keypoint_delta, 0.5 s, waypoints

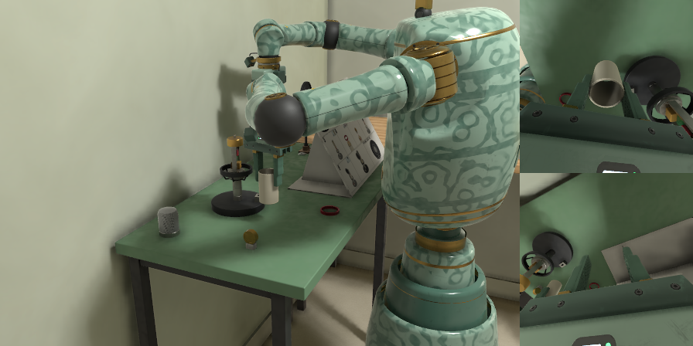R 20 308 1450, 0 100 -1, 58 0 82, 53. L 8 414 1148, 0 100 1, -76 -1 65, 47. Base. Camera 528, -1 33 94, 100 3 0

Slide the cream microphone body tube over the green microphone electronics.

R500500500 L508397582504500496497499502 B500500500
